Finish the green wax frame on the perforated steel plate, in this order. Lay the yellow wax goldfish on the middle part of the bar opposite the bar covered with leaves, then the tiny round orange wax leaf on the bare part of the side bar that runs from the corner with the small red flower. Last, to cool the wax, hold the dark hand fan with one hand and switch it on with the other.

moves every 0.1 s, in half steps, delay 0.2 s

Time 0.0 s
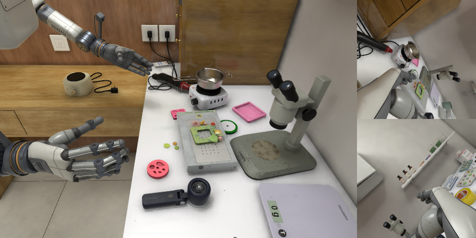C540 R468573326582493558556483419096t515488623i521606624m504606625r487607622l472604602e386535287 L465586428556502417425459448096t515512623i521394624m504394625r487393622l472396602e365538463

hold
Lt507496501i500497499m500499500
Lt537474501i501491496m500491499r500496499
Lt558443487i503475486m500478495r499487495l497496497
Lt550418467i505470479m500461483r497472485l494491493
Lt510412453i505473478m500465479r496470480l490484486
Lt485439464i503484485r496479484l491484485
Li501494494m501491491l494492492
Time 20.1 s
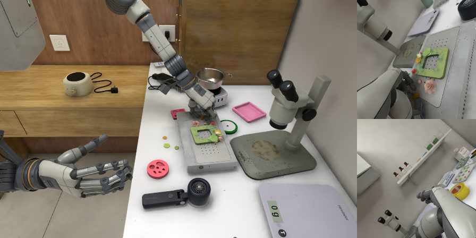C540 R468586326582493558556483419096t515488623i521606624m504606625r487607622l472604602e386548287 L524632408510599508415504553011t517472606i517434608m506456574r490459566l478461560e458536438

hold
hold
hold
hold
Lt500501501
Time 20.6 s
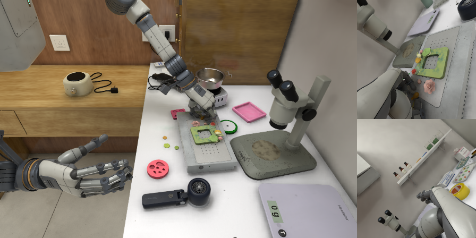C540 R468586326582493558556483419096t515488623i521606624m504606625r487607622l472604602e386548287 L524632408510599508415504553011t517471606i517434607m506456574r490459566l478461560e458536438

Lt500496500i500505500
hold
Lt500496500
Li500505500
Lt500498500
Lt500502500i500505500
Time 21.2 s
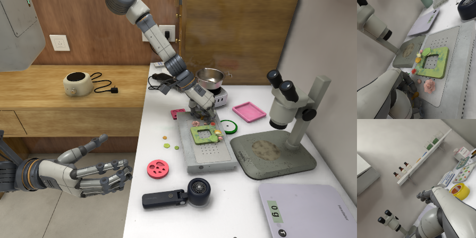C540 R468586326582493558556483419096t515488623i521606624m504606625r487607622l472604602e386548287 L524632408510599508415504553005t517467606i518439608m506456574r490459566l478461560e458536438

Lt500504500i500505500
hold
Li500505500
Lt500499500i500501500
Lt500496499i500501499m500500498r500500498l501500498
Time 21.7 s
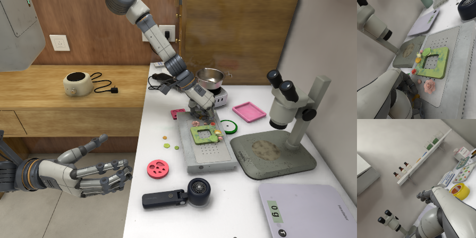C540 R468586326582493558556483419096t515488623i521606624m504606625r487607622l472604602e386548287 L524632408510599508415504553004t517470606i519446608m506456574r490459566l478461560e458536438

Li500501499m500500497r500500497
L500502500i501502499m500500497l501500497
Lm500500497r500500497
Lm500500497r500500497l500500498
Lm500500497l500500498
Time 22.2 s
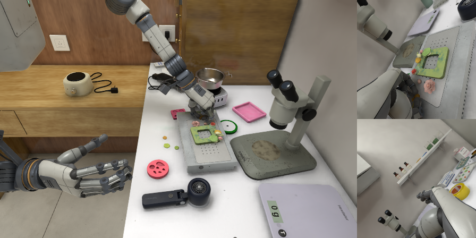C540 R468586326582493558556483419096t515488623i521606624m504606625r487607622l472604602e386548287 L524632408510599508415504553001t518467606i519445608m506456571r490460564l479461557e458536438

Lm500500497r499499497l500499498
hold
hold
L500494500
L500488500
L500480500
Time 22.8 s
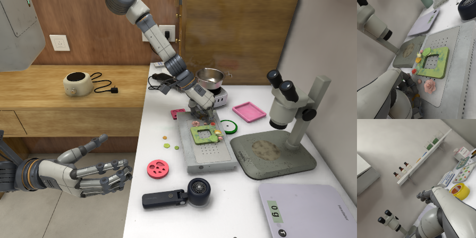C540 R468586326582493558556483419096t515488623i521606624m504606625r487607622l472604602e386548287 L524632408510599508415504553001t518467606i520445608m506456567r490459560l479460554e458536438

L497476499500498500500i500503498
L496474489501490502500m500500501
L495474479501482502500r500500501
L491484469500474500500
L490494465500468500500
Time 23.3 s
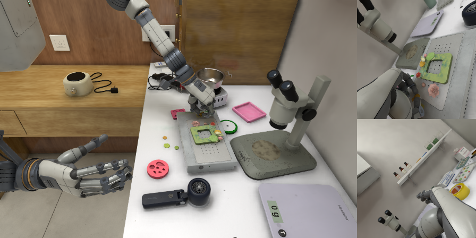C540 R468586326582493558556483419096t515488623i521606624m504606625r487607622l472604602e386548287 L523626406509599509413503549001t518467606i519445608m506456567r490459560l479460554e457535444

L489500464500466500500
L488502460500466500500
L489500462500466500500
L489500462500466500500
L489502462500464500500
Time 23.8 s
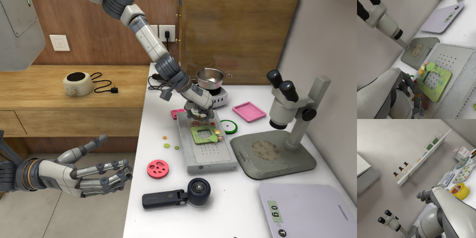C540 R468586326582493558556483419096t515488623i521606624m504606625r487607622l472604602e386548287 L520624397506599511402503521001t518467606i519445608m506456567r490459560l479460554e455540441

L489502462500466500500
L489502462502466499500
L490502465502468499500t500500501l500500501
L491512475500480500500
L497518491500492500500e487516471
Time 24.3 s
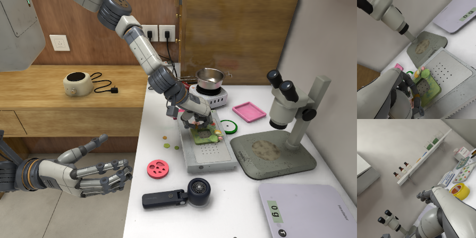C540 R468586326582493558556483419096t515488623i521606624m504606625r487607622l472604602e386548287 L517624386502599513401503488001t518467606i519445608m506456567r490459560l479460554e454545428

L499514498
Lt500498498i501504498
L500500500500500500500
hold
hold
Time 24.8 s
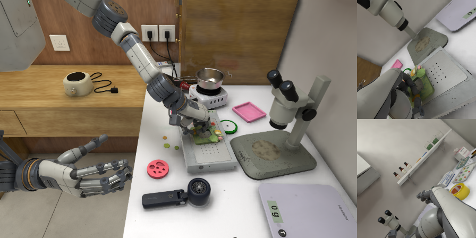C540 R468586326582493558556483419096t515488623i521606624m504606625r487607622l472604602e386548287 L516627384501599513402503482001t518467607i519446608m506456567r490459561l478460555e452548420

L501504497
L503508497
L501510497e491510486
L500510500e490512491
L500510500
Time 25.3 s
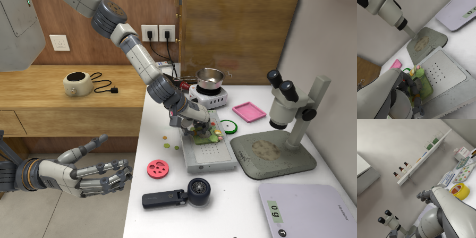C540 R468586326582493558556483419096t515488623i521606624m504606625r487607622l472604602e386548287 L517628384501599513402503482001t518467607i520446608m506456568r490459561l478460555e451548419

L500498500
L498498501
hold
hold
hold
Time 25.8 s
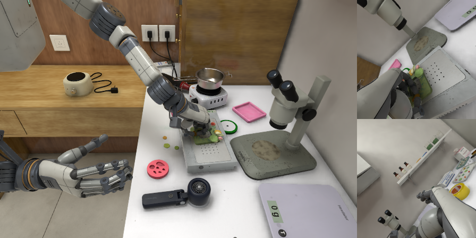C540 R468586326582493558556483419096t515488623i521606624m504606625r487607622l472604602e386548287 L517629384501599513402503482001t518467606i520445608m506456568r490459561l478460555e450549418

hold
Lt499499500i500503499
Lt499500500i500501500
Lt500501500i500499500
Lt500504500i500497499
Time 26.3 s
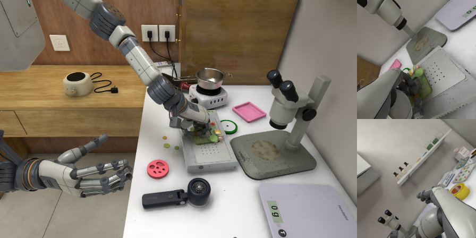C540 R468586326582493558556483419096t515488623i521606624m504606625r487607622l472604602e386548287 L516629384501599513402503482001t518467607i519445609m506456568r490459561l478460555e450549418

Lt501506500i500494499
Lt500504500i499492500m500500503r500500502l500500502
Lt500499500m500500505r500501503l501501503
Li499497500m500500505r500501504
Li499499500r500500502l501501503
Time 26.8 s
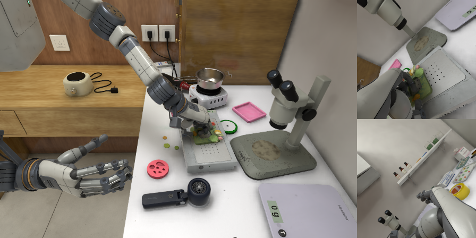C540 R468586326582493558556483419096t515488623i521606624m504606625r487607622l472604602e386548287 L516629384501599513402503482010t518472606i519438608m506456569r490459562l478460556e450549418

Lm500500502r500500502
Ll500500501
Lr500500501
hold
L500496500t499504500i499497500
L500484500
L496472501500504500500
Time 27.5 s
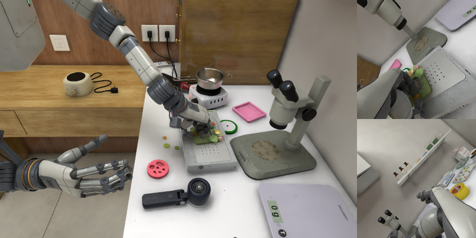C540 R468586326582493558556483419096t515488623i521606624m504606625r487607622l472604602e386548287 L516629384501599513402503482008t518469606i518436608m506457574r490460566l479461559e450549418

L483474506500516500500
L471484513500528500500
L461494516500534500500
L460500514500534500500e492494568
L459502515500536500500e492490562
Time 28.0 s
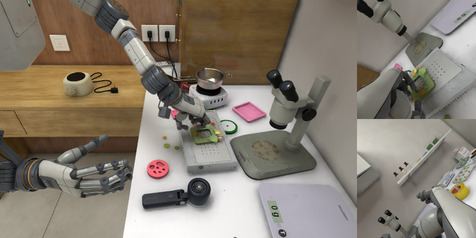C540 R468586326582493558556483419096t515488623i521606624m504606625r487607622l472604602e386548287 L512623386503599513400504496013t517473606i517433608m506456574r490460566l479461559e451549430

L460500514501536502500
L460500514499536503500
L460502514498536501500
L459502517500536500500
L460502514500536500500
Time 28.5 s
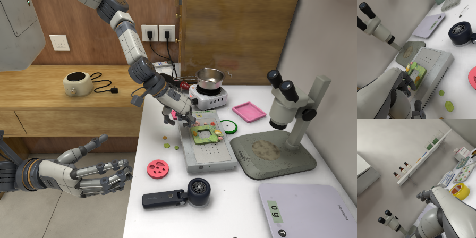C540 R468586326582493558556483419096t515488623i521606624m504606625r487607622l472604602e386548287 L501623390507599511404504529013t517473606i517433608m506456574r490460566l479461559e448546446

L462508513500536500500
L463520515501532502500
L474542511501522502500
L485560505500514500500e492522488
L492558501
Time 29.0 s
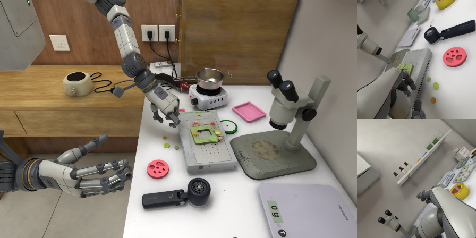C540 R468586326582493558556483419096t515488623i521606624m504606625r487607622l472604602e386548287 L491626393510599508418504558013t517473606i517433608m506456574r490460566l479461559e444544458

L498540501
L500520500
L503506501500500500500
hold
L500500500
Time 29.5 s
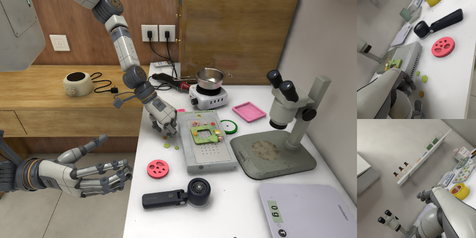C540 R468586326582494558556483419096t515488623i521606624m504606625r487607622l472604602e386548287 L490637394510599508421504561013t517473606i517433608m506456574r490460566l479461559e442549454

L499500498500502500500
L501502497500510500500
L502506495500518500500
L502508493500522500500
L501508496500520500500
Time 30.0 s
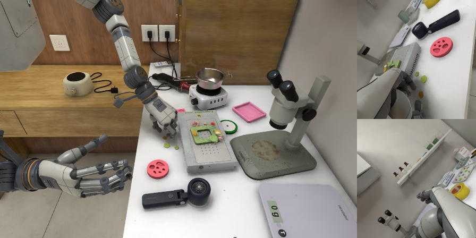C540 R468586326582493558556483419096t515488623i521606624m504606625r487607622l472604602e386548287 L490638393511599507424504565013t517473606i517433608m506456574r490460566l479461559e442549454

L499508498500512500500
L500508500
L499510498
L500510500
L500510500
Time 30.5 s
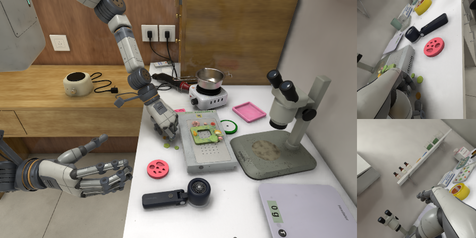C540 R468586326582493558556483419096t515488623i521606624m504606625r487607622l472604602e386548287 L490640393511599506432504573013t517473606i517433608m506456574r490460566l479461559e444548453

L500510500
L500500500
Li500499500
hold
hold
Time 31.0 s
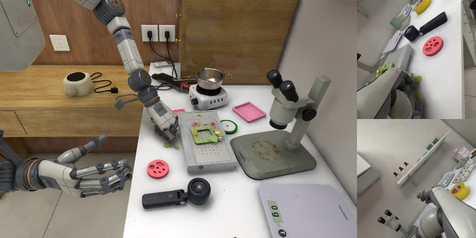C540 R468586326582493558556483419096t515488623i521606624m504606625r487607622l472604602e386548287 L490641392511599506432504573013t517473606i517433608m506456574r490460566l479461559e444549451

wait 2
Lt500499500i500501500
Lt501495500i501505500
hold
Li500505500
Lt500498500i500505500
Li500505500
Lt500498500i501505500
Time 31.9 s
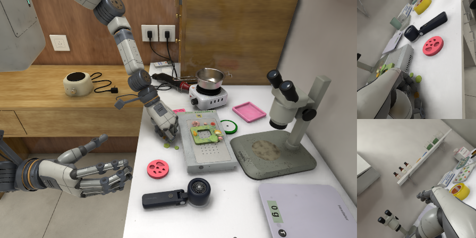C540 R468586326582493558556483419096t515488623i521606624m504606625r487607622l472604602e386548287 L490641392511599506432504573007t518469606i518438608m506456574r490460566l479461559e444549452

Lt500497500i501505500
L500502500t500500499i500501499
Lt500498498i500502498m500500497r500500498l500500498
L498504501r500500497l501500497
Lt500496499i500504499m500500497
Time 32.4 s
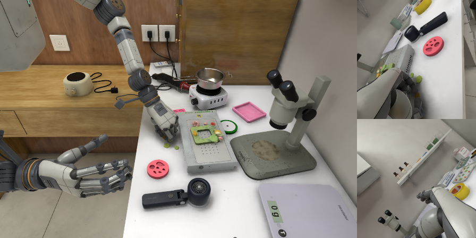C540 R468586326582493558556483419096t515488623i521606624m504606625r487607622l472604602e386548287 L490641392512599506432504573004t518468607i519442608m506456574r490460566l479461559e444549452

Lt500497499m500500497r500500497l501499497
hold
L500504500i501504498m500500497r500500497
Lm500500497r500499498l500499498
hold
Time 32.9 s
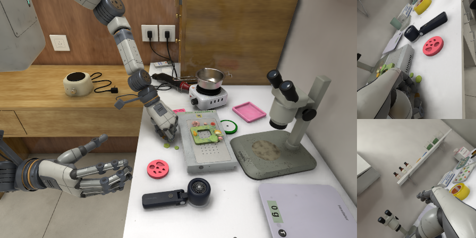C540 R468586326582493558556483419096t515488623i521606624m504606625r487607622l472604602e386548287 L490641392512599506432504573003t518467607i518442608m507456569r490460561l479460555e444549452

L500500500
L500496500
L500490500
L500482500
L500476500t500498499i500502500r500499499
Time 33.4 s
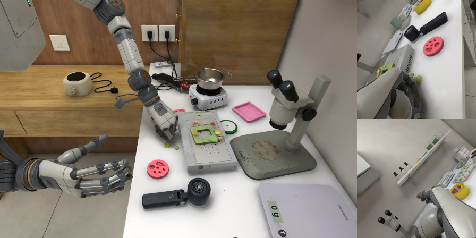C540 R468586326582493558556483419096t515488623i521606624m504606625r487607622l472604602e386548287 L490641392511599506432504573001t518466606i519444607m507456566r490459560l479459553e444549452

L500466500
L500456500t500497501i500503501m500500508r500501507l500502506
L500468500t500497501i500503501
L499488498t500497501
Lt500496500
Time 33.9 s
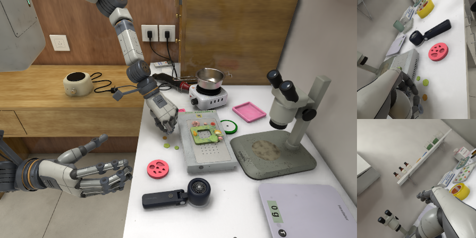C540 R468586326582493558556483419096t515488623i521606624m504606625r487607622l472604602e386548287 L490632392512599506432504573000t518463606i519447607m507457570r490459563l479461557e446544456

Lt500496500
L500504500t500509500i499489500
L500510500t500513501i498485500
L500518500
L498524501t500506500i499494500
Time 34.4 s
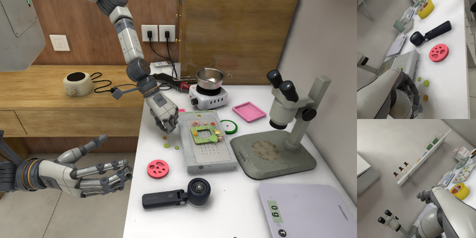C540 R468586326582493558556483419096t515488623i521606624m504606625r487607622l472604602e386548287 L490632392511599506432504573000t518464606i518443608m507456574r490460566l478461559e446543456

L500522500
L500520500
L500518500
L500518500
L500514500
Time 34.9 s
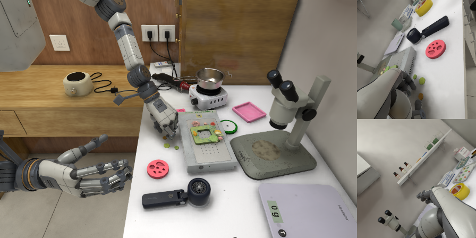C540 R468586326582493558556483419096t515488623i521606624m504606625r487607622l472604602e386548287 L490638392511599506432504573013t518473607i517433608m507456574r490460566l478461559e445546454

L500510500
L500508500
L500506500
L500504500
hold
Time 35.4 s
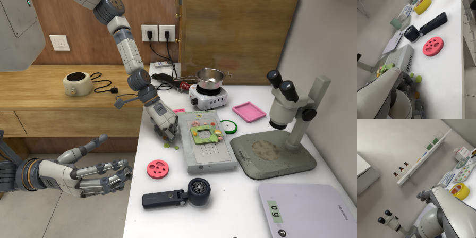C540 R468586326582493558556483419096t515488623i521606624m504606625r487607622l472604602e386548287 L490641392511599506432504573013t518473607i517433608m507456574r490460566l478461559e443549452

L500502500
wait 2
Lt500495500i501505500
hold
Li501505500
Li500505500
L500504500t500499500i500505500
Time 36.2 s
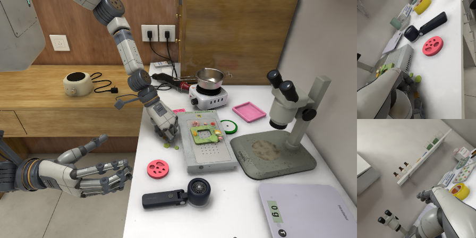C540 R468586326582493558556483419096t515488623i521606624m504606625r487607622l472604602e386548287 L490641392511599506432504573007t518469606i518438608m507456574r490460566l478461559e443549452

Lt500498500i500505500
Lt500501500i500500501
Lt500499499i500502499m500500499r500500499l500500499
L499502503t501497498i501503498m500500497r500500497l501500497
hold
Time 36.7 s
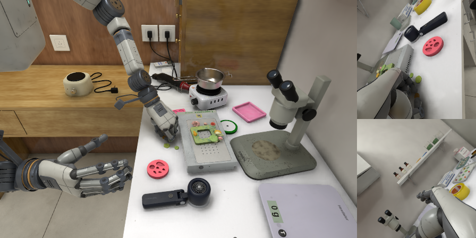C540 R468586326582493558556483419096t515488623i521606624m504606625r487607622l472604602e386548287 L490641392512599506432504573004t517468606i518442608m507456574r490460566l478461559e443549452

Lt500496499i501504499m500500497r500500497l501499497
L500502500m500500497r500500497l501500498
Lm500500497l500500498
Li500504498m500500497r500500497l500500498
hold
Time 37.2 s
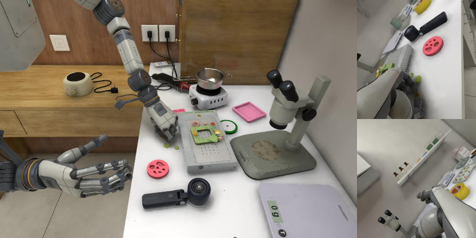C540 R468586326582493558556483419096t515488623i521606624m504606625r487607622l472604602e386548287 L490641392512599506432504573003t518467606i519442608m507456569r490460562l479461555e443549452

L500498500t500497498m500500497r500499498l500499498
L500494500
L500490500
L500486500i500503500m500499499r499499499l500499499
L500480500t500498500i500502500l500499500
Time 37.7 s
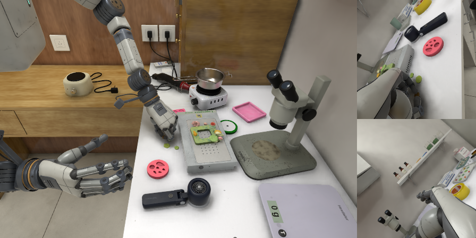C540 R468586326582493558556483419096t515488623i521606624m504606625r487607622l472604602e386548287 L490641392511599506432504573000t518465605i519444606m507456565r491459559l479460553e443549452

L500472500t500500502i500500502m500500506r500501504l500501504
L500478500t499497502i500503501m499501510r500501508l500502508
Lt499496501r500501507
hold
Lt500505500i499492500
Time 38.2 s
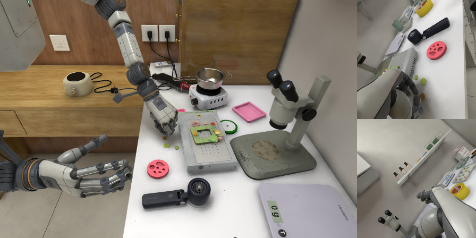C540 R468586326582493558556483419096t515488623i521606624m504606625r487607622l472604602e386548287 L490635392512599506432504573000t518463606i519447608m506457572r490460564l478461558e444545455

L500502500498492501500t500512501i498485500l501500500
L500504500496484499500t500512502
L500506500493478498500t500508501
L501508502491474499500t500503499
L499510503492474501500
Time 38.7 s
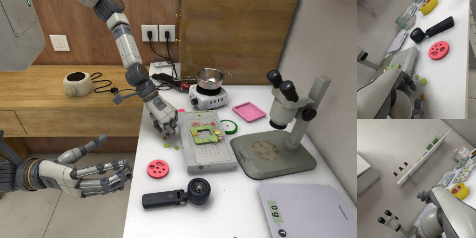C540 R468586326582493558556483419096t515488623i521606624m504606625r487607622l472604602e386548287 L490636392511599504427505568011t517472608i517434608m506457574r490460566l479461560e443547455

L499512503492474501500
L501514502496480499500
L500516500497488499500
L500512500
L500510500
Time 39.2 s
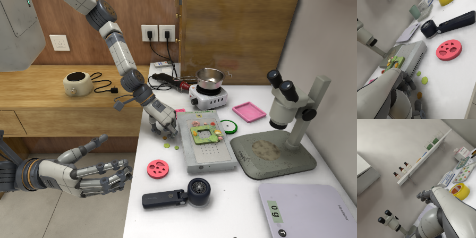C540 R468586326582493558556483419096t515488623i521606624m504606625r487607622l472604602e386548287 L490639393511599501414509550014t517473606i517433608m506457574r490460566l479461560e435555454

L501508497
L499506498
L500504500
hold
hold
Lt501496501i501505500
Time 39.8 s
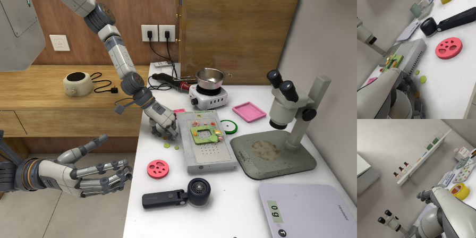C540 R468586326582493558556483419096t515488623i521606624m504606625r487607622l472604602e386548287 L490641392511599500413509549013t517473606i517433608m506457574r490460566l479461560e434557452

hold
Li501506500
Lt500498500i500506499
Lt500498500i500506499
Lt500498500i501505500
Lt500497500i501505500
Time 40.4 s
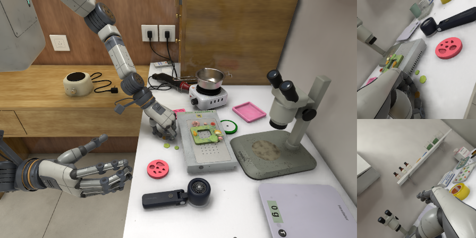C540 R468586326582493558556483419096t515488623i521606624m504606625r487607622l472604602e386548287 L490641392511599500413509549005t518469606i518440608m506457574r490460566l479461560e434557452

Lt500501500i500501499
Lt500498499i500502498m500500498r500500498l500500498
Lm500500497r500500497
Li500503499m500500497l501500497
L500504500m500500497r500500497
